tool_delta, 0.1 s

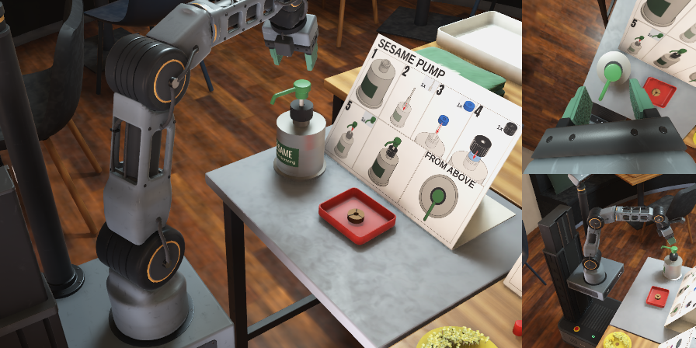R 64 595 1193, 16 92 37, 93 -1 -37, 60. Base. Camera 885, -1 60 80, 100 1 0

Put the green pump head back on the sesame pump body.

R487495476500500500500 B500500500
